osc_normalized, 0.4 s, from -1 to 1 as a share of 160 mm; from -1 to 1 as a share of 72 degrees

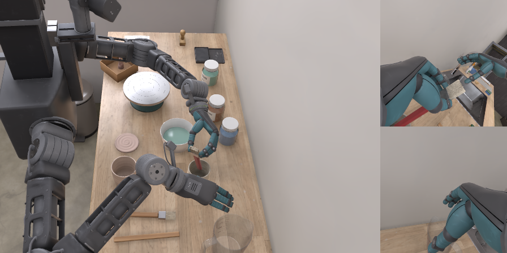R 481 -406 284, 45 19 -87, 75 -62 25, 91, tips 15 -6 125, 21 100 126, 4 100 125, -13 100 122. L 468 -235 264, -54 -75 -38, -80 60 -2, 23, tips 15 -26 124, 21 -63 125, 4 -64 126, -12 -60 122. Base. Camera 252 -934 1249, 16 62 -77, 98 -17 7

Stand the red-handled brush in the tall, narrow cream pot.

[0.000, 0.000, 0.000, 0.000, 0.000, 0.000, -0.89, 0.000, 0.000, 0.000, 0.000, 0.000, 0.000, 0.000, 0.000, 0.000, 0.000, 0.000, 0.000, 0.017, 0.019, -0.357, 0.006, -0.005, -0.001, 0.84, 0.012, 0.001, 0.000, 0.000, 0.000, 0.000, 0.000, 0.000, 0.000, 0.000, 0.000, 0.000, 0.000, 0.000, 0.000]
